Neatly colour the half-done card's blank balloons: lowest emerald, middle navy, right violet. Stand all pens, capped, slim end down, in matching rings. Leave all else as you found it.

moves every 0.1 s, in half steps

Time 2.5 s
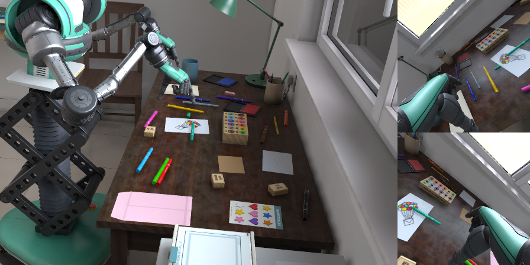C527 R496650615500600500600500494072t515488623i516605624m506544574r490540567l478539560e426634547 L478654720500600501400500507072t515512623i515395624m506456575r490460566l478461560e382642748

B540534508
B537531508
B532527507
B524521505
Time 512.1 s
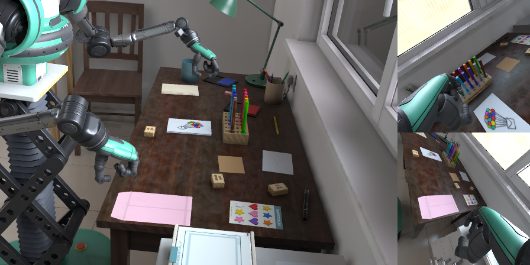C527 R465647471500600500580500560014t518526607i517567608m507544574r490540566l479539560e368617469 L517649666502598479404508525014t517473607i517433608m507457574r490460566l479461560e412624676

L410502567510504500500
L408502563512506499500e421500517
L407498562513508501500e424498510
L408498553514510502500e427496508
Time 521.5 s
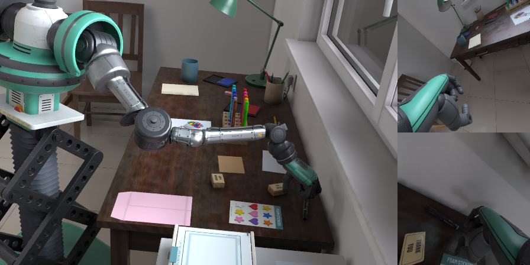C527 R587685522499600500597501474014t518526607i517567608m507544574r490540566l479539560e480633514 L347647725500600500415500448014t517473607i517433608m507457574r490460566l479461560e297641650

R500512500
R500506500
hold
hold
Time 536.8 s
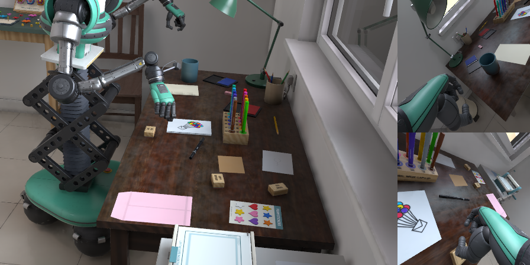C527 R483679630495600502556504417014t517527606i517568608m507544574r490540566l479539560e394655628 L481647835500600500409500542014t517473607i517433608m507457574r490460566l479461560e391641835

R579476497504462502500
R578480496503462500500
R577484491502462499500
R575494488502462496500
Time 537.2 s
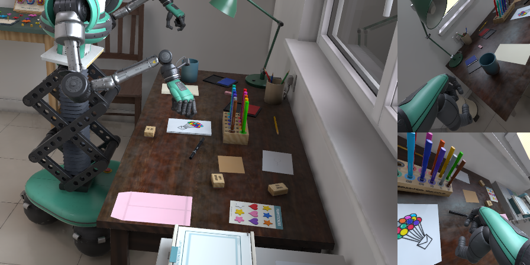C527 R501675630492600502578507438014t517527606i517568608m507544574r490540566l479539560e406652626 L481647835500600500409500542014t517473607i517433608m507457574r490460566l479461560e391641835

R572502483501462494500
R559520480500462493500
R546534475500464490500
R527546476500470490500
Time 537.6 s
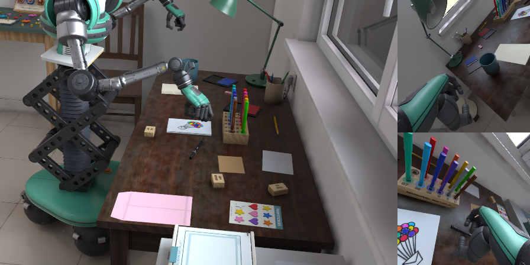C527 R514678626496600501592504461014t517527606i517568608m507544574r490540566l479539560e411649624 L481647835500600500409500542014t517473607i517433608m507457574r490460566l479461560e391641835

R509548479499478491500
R501542487
R499530496
hold
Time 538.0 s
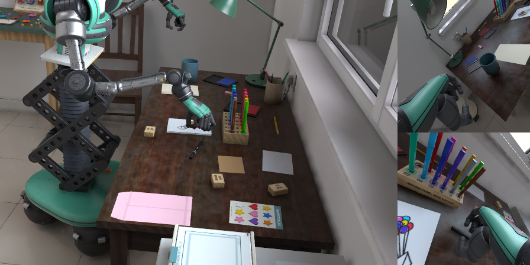C527 R516686623500600500595500470014t517527606i517568608m507544574r490540566l479539560e408650624 L481647835500600500409500542014t517473607i517433608m507457574r490460566l479461560e391641835

R498506501
hold
hold
R507506503
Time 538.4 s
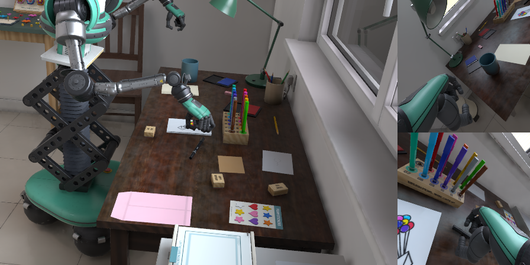C527 R515687623500600500595500470014t517527606i517568608m507544574r490540566l479539560e408650624 L481647835500600500409500542014t517473607i517433608m507457574r490460566l479461560e391641835

R512516503
R513528505
R510534503
R507532503
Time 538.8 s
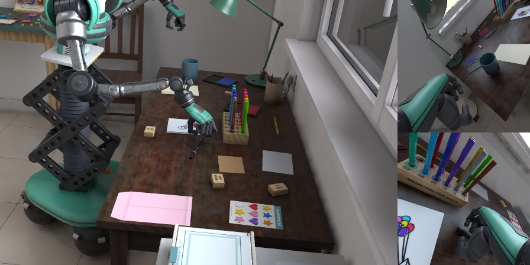C527 R518693624499600500595501470014t517527606i517568608m507544574r490540566l479539560e410651626 L481647835500600500409500542014t517473607i517433608m507457574r490460566l479461560e391641835

R504526499
R502520499
R500516500
hold
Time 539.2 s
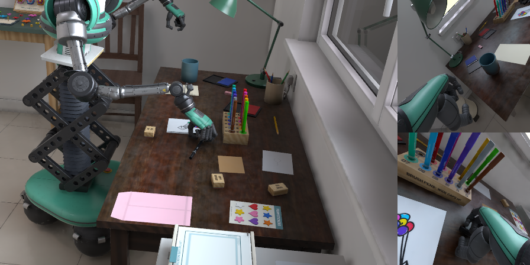C527 R518697624500600500595500470014t517527606i517568608m507544574r490540566l479539560e410652627 L481647835500600500409500542014t517473607i517433608m507457574r490460566l479461560e391641835

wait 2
R500500500
hold
R500502500
R500502500
hold
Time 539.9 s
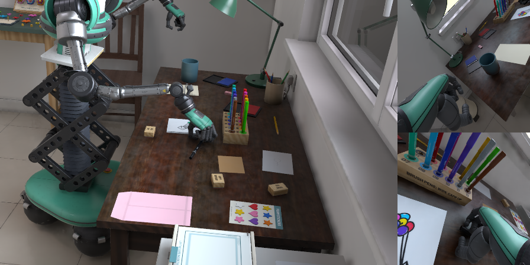C527 R518697624500600500595500470014t517527606i517568608m507544574r490540566l479539560e410652627 L481647835500600500409500542014t517473607i517433608m507457574r490460566l479461560e391641835

R498502501
R498502501
R500502500
hold
hold
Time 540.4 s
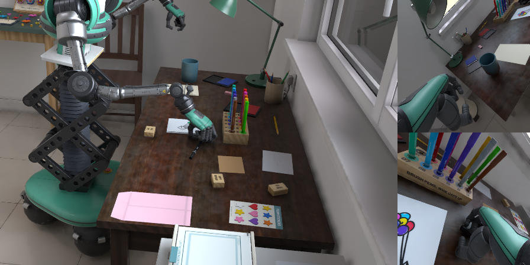C527 R518698624500600500595500470014t517527606i517568607m507544574r490540566l479539560e410652628 L481647835500600500409500542014t517473607i517433608m507457574r490460566l479461560e391641835

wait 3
R500502500
R500504500
Ri499500501
hold
hold
R498504501500500500500
hold
hold
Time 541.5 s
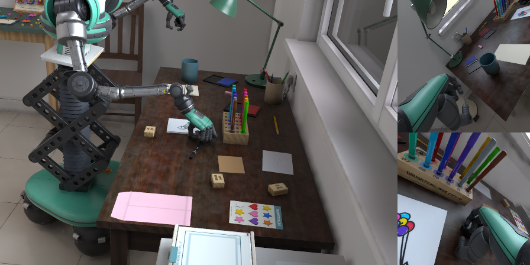C527 R519698624500600500595500470014t517527606i517567607m507544574r490540566l479539560e410652628 L481647835500600500409500542014t517473607i517433608m507457574r490460566l479461560e391641835

R497502500i499501501
R497500500t500503500i500498501
R500500500t501505500i501495500
R500500500
Rt500503500i500495500
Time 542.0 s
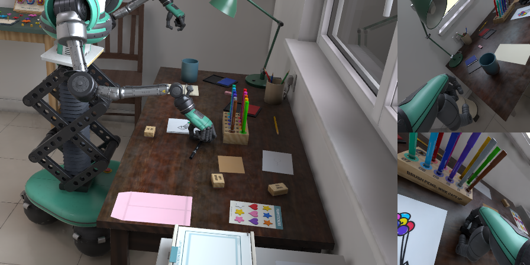C527 R518698624500600500595500470008t518531606i518563608m507544574r490540566l479539560e410652628 L481647835500600500409500542014t517473607i517433608m507457574r490460566l479461560e391641835

Ri500495500
Rt500501500i501495500
Rt500502500i501495500
Rt500503500i500495500
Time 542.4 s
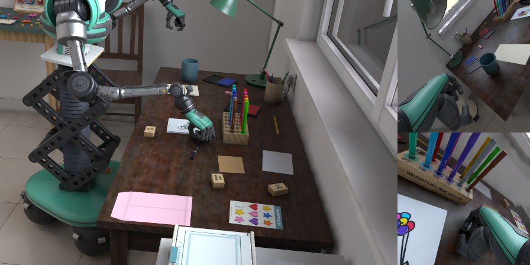C527 R518698624500600500595500470004t517532607i519558608m507544574r490540566l479539560e410652628 L481647835500600500409500542014t517473607i517433608m507457574r490460566l479461560e391641835

Rt500499500i500500499
Rt500499499m500500499r500500499l500501499
Ri500501499
Rt500501499i500499500
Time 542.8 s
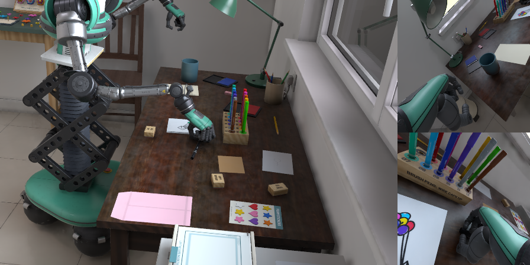C527 R518698624500600500595500470005t517531606i519558607m507544573r490540565l478539559e410652628 L481647835500600500409500542014t517473607i517433608m507457574r490460566l479461560e391641835

Rr500500499
hold
hold
hold
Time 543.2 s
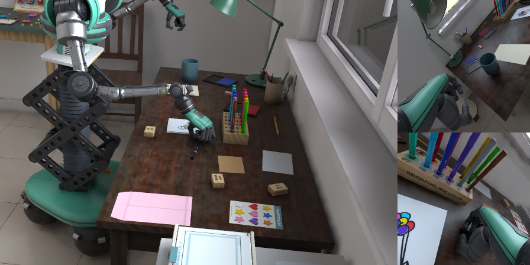C527 R518698624500600500595500470004t517532606i518558608m507544573r490540564l478540559e410652628 L481647835500600500409500542014t517473607i517433608m507457574r490460566l479461560e391641835

R499480498496500501500
R498456497491500504500
R497432490486500505500
R494422482482500506500
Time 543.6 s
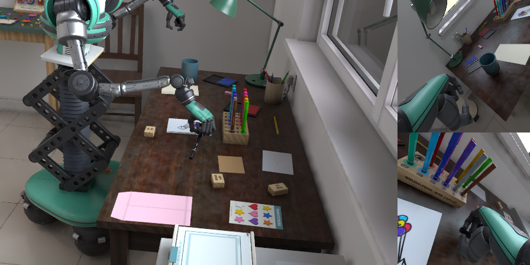C527 R518688622498600493595500470004t517532606i518558608m507544573r490540564l478540559e411650626 L481647835500600500409500542014t517473607i517433608m507457574r490460566l479461560e391641835

R490418473482500506500m500500499
R488420467483500507500
R488424462483502507500
R489426464483500507500
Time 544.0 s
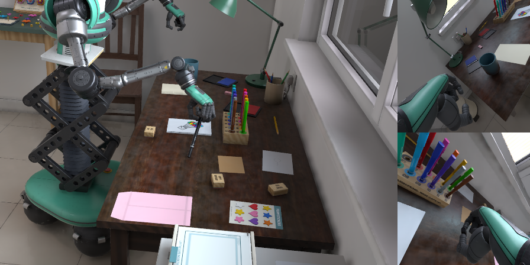C527 R516674616494598482595500470004t517532606i518558608m507544572r490540564l478540559e413645621 L481647835500600500409500542014t517473607i517433608m507457574r490460566l479461560e391641835

R492420479482500506500
R497418492482500506500
R500430500485500506500
R501448502489500505500
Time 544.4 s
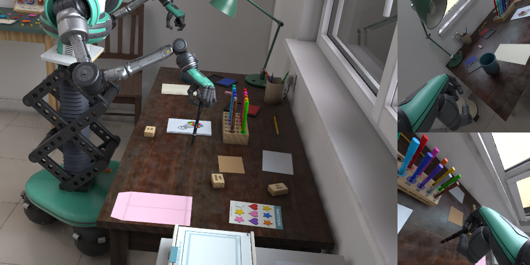C527 R515657613490595469595500470004t517532606i518558608m507544572r490540564l478540559e418640618 L481647835500600500409500542014t517473607i517433608m507457574r490460566l479461560e391641835

R501472502
R500490500
hold
hold
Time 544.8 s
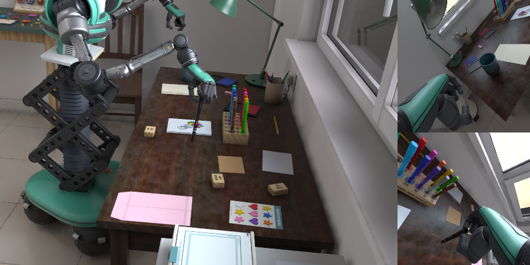C527 R515655613490594468595500470004t517532606i518558608m507544572r490540564l478540559e419639618 L481647835500600500409500542014t517473607i517433608m507457574r490460566l479461560e391641835

hold
hold
hold
hold
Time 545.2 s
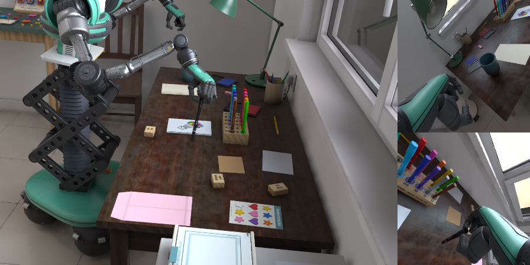C527 R515655613490594468595500470004t517532606i518558608m507544572r490540564l478540559e419639618 L481647835500600500409500542014t517473607i517433608m507457574r490460566l479461560e391641835

hold
hold
hold
hold
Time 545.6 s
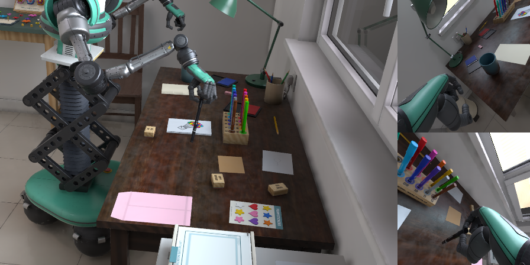C527 R515655613490594468595500470004t517532606i518558608m507544572r490540564l478540559e419639618 L481647835500600500409500542014t517473607i517433608m507457574r490460566l479461560e391641835

hold
hold
hold
hold
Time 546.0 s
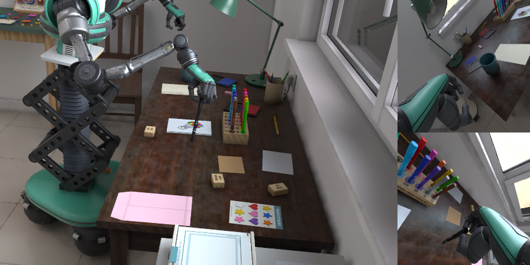C527 R515655613490594468595500470004t517532606i518558608m507544572r490540564l478540559e419639618 L481647835500600500409500542014t517473607i517433608m507457574r490460566l479461560e391641835

R500486500t500501500i500498499
R500468500t501504499i501495498m500500499r500500499l501500499
R500444500506498498500t501507497i502492496m500500497r500500497l501500498
R502426503512496496500t501509496i502491495
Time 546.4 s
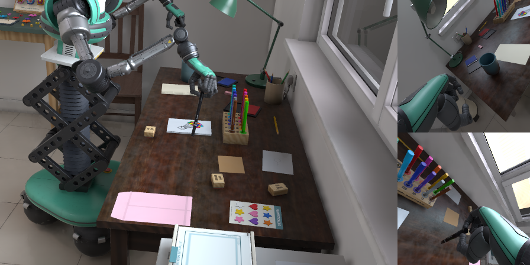C527 R515647613491595470596500471002t518533606i519557607m507544570r490540563l479540557e421638618 L481647835500600500409500542014t517473607i517433608m507457574r490460566l479461560e391641835

R506410508518494497500m500500497r500500497l501500498
R513402515520492498500t501509496i501491495m500500497r500500497l500500498
R522402524520492498500m500500497l500500498
R530406535520492498500m500500497r500500497l500500498
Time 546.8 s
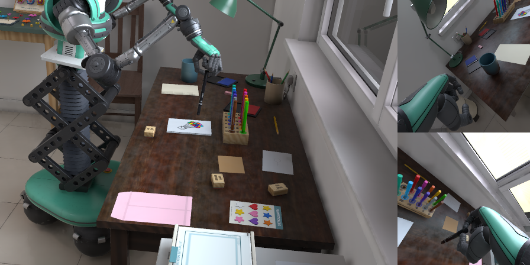C527 R518628617494598483597502476002t518534606i519557608m507544567r490540560l479540555e430631619 L481647835500600500409500542014t517473607i517433608m507457574r490460566l479461560e391641835

R538416546519494499500
R545424556516496498500m500500497r500501498l500501498
R554438565513500498500
R558450571513502498500
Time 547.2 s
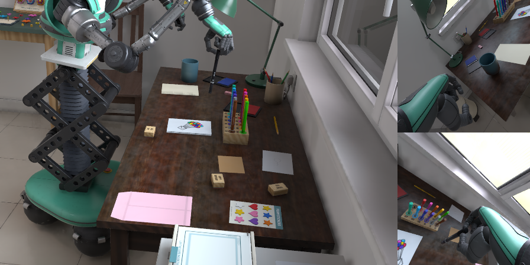C527 R528613630494600494597504478002t518534606i519557608m507544563r491541558l479541553e444622626 L481647835500600500409500542014t517473607i517433608m507457574r490460566l479461560e391641835

R562466576510504497500m500501499r499501499l500501498
R564476580508508497500
R567490583505510497500
R567500583504514495500r500501499
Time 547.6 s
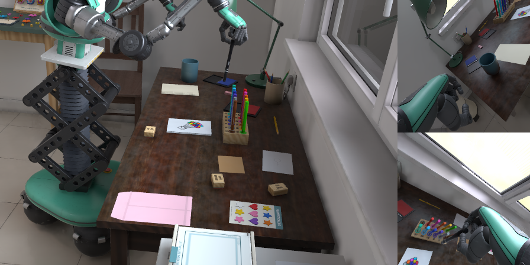C527 R541609646495600500596504473002t518534606i519557608m507545563r490542557l478541551e454614638 L481647835500600500409500542014t517473607i517433608m507457574r490460566l479461560e391641835

R565512581501518492500
R563520578500520490500
R557530573499520488500
R548532564501522487500
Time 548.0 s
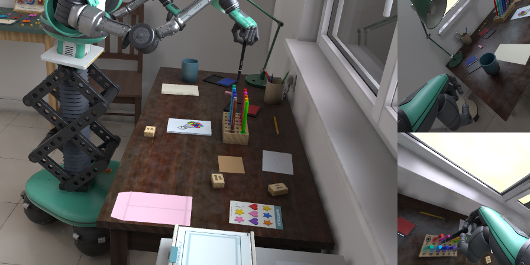C527 R552613660501600500592500462002t518534606i519557608m507545563r490542556l478541551e460610650 L481647835500600500409500542014t517473607i517433608m507457574r490460566l479461560e391641835

R537532548501520487500
R526524533500514490500
R512514516
R505504507500502497500
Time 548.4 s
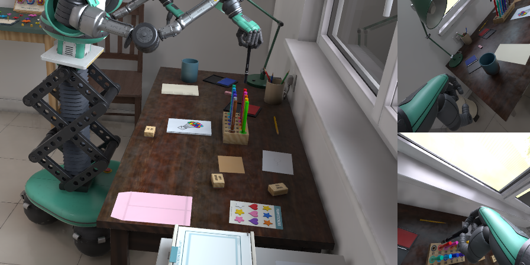C527 R558618668507600500588494452002t518534606i519557608m507545563r490542556l478541551e461611657 L481647835500600500409500542014t517473607i517433608m507457574r490460566l479461560e391641835

hold
R499500498
hold
R499502498
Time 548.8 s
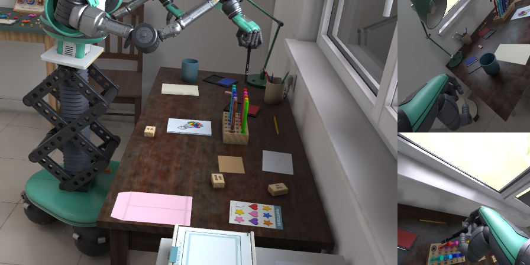C527 R558618668507600500588494452002t518534606i519557608m507545563r490542556l478541551e461612656 L481647835500600500409500542014t517473607i517433608m507457574r490460566l479461560e391641835

R498522497
R497544495
R497566492
R498574494e482540486
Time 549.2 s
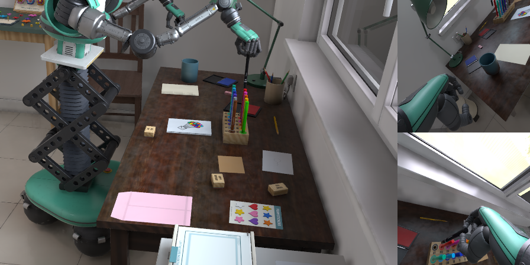C527 R558628667507600500588494452002t518534606i519557608m507545563r490542556l478541551e459617655 L481647835500600500409500542014t517473607i517433608m507457574r490460566l479461560e391641835

R497580495e482540486
R498578497
R497572500
R500560500
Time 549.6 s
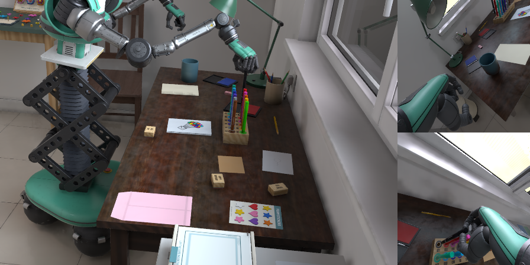C527 R557643667507600500588494452002t518534606i519557608m507545563r490542556l478541551e456625653 L481647835500600500409500542014t517473607i517433608m507457574r490460566l479461560e391641835

R499546498
R499534498
R500516500
R500506500
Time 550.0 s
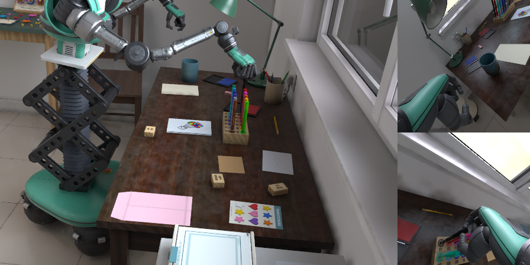C527 R557649667507600500588494452002t518534606i519557608m507545563r490542556l478541551e454628653 L481647835500600500409500542014t517473607i517433608m507457574r490460566l479461560e391641835

hold
hold
R498500501498500501500
R501504504497500500500
R502506506496500501500
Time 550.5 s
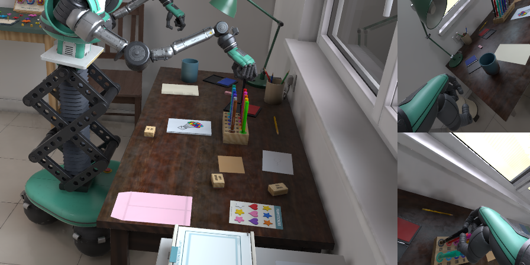C527 R558650667507600499588493452002t518534606i519557608m507545563r490542556l478541551e454628653 L481647835500600500409500542014t517473607i517433608m507457574r490460566l479461560e391641835

R500508507494500499500
R501506504
R500510503
R500510500
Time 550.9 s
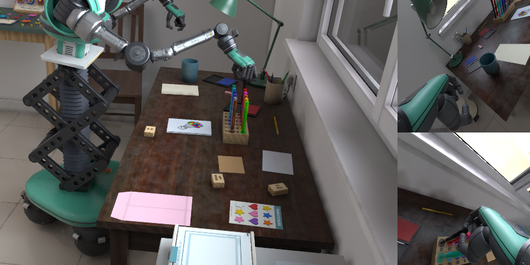C527 R558652668508600497588492452002t518534606i519557608m507545563r490542556l478541551e454629654 L481647835500600500409500542014t517473607i517433608m507457574r490460566l479461560e391641835

R498512501
R500512500
R500512500
R500512500
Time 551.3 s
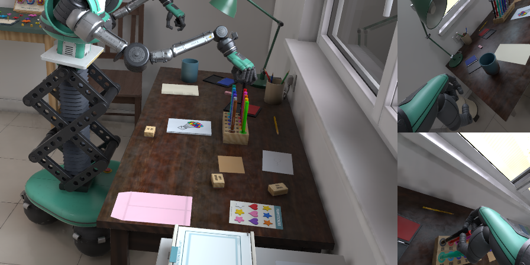C527 R558655668508600497588492453002t518534606i519557608m507545563r490542556l478541551e453630654 L481647835500600500409500542014t517473607i517433608m507457574r490460566l479461560e391641835

R500512500
R500512500
R500512500
R498510501
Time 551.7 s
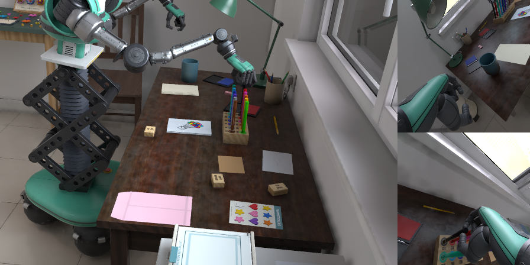C527 R558657668508600497588492452002t518534606i519557608m507545563r490542556l478541551e453631654 L481647835500600500409500542014t517473607i517433608m507457574r490460566l479461560e391641835

R500510500
R500510500
R500510500
R498508501
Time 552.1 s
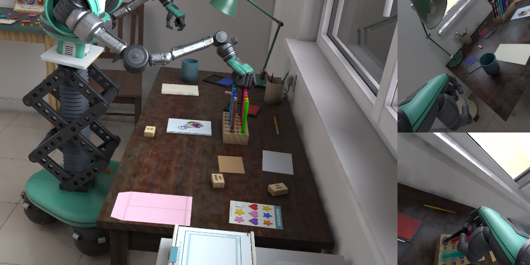C527 R558659668508600497588492453002t518534606i519557608m507545563r490542556l478541551e453631654 L481647835500600500409500542014t517473607i517433608m507457574r490460566l479461560e391641835

R500508500
hold
hold
Rt500508496i502490494r500501500
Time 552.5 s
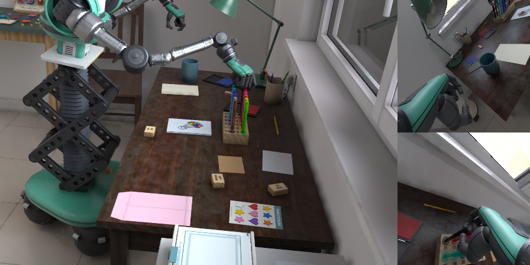C527 R558660668508600497588492453002t518534606i519557608m507545563r490542556l478541551e452632655 L481647835500600500409500542014t517473607i517433608m507457574r490460566l479461560e391641835

hold
hold
hold
Rt500506497i501492496
Rt500502499i500497499
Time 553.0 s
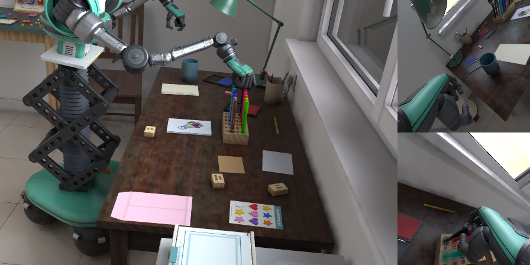C527 R558660668508600497588492453002t517534606i518557608m507545563r490543556l478541551e452632655 L481647835500600500409500542014t517473607i517433608m507457574r490460566l479461560e391641835

Rt500499500i500501500
Rt500498500
Rt500497500i500502500
Rt500497500i500502499
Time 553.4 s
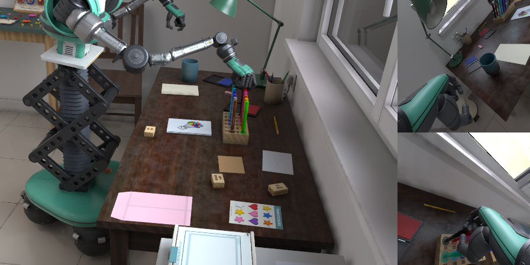C527 R558660668508600497588492452005t517532606i518559608m507545563r490543556l478541551e452632655 L481647835500600500409500542014t517473607i517433608m507457574r490460566l479461560e391641835

Rt500495500i499506499m500500502r500499501l500499501
Rt500498500i499505500m500499506r500500503l501497503
Rm500498507r500498506l501498505
Rm500499507r500499504
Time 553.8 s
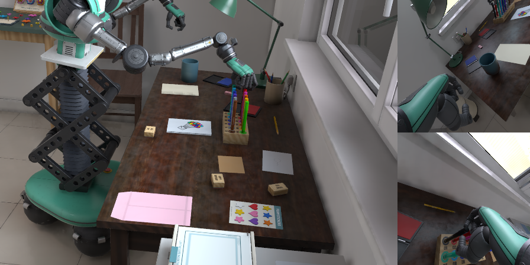C527 R558660668508600497588492452010t517528606i518564608m507544568r490542559l479539554e452632655 L481647835500600500409500542014t517473607i517433608m507457574r490460566l479461560e391641835

Rm499500506r500497504
Rr500498503l500500502
Rr500499503
Rm500500501r500500502l500500502
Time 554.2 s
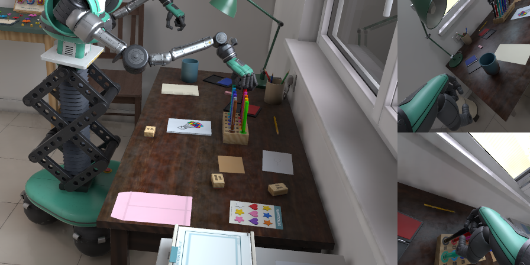C527 R558660668508600497588492452010t517529606i517564608m506543573r490539564l479539557e452632655 L481647835500600500409500542014t517473607i517433608m507457574r490460566l479461560e391641835

Rr500500502l500500502
R500498500r500500502
R500482500l500500502
R498466501
R498454501
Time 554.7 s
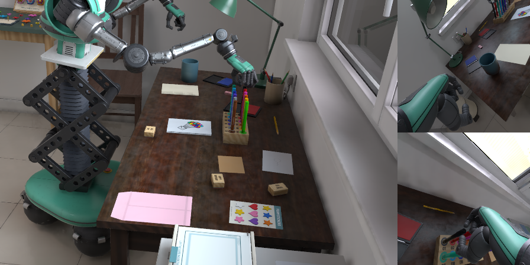C527 R558656668508600497588492453010t517529606i517565608m506543574r490540566l478539560e453631654 L481647835500600500409500542014t517473607i517433608m507457574r490460566l479461560e391641835

R499454498
R497452500
R491450501t500498500i500503500
R463450504
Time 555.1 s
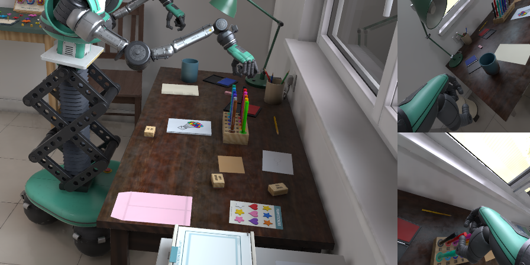C527 R556646668508600497588492452012t517528606i517566608m506543574r490540566l478539560e454628654 L481647835500600500409500542014t517473607i517433608m507457574r490460566l479461560e391641835

R432456504t500498500e478522466
R407470505e465538458
R399484506e459542460
R404494507
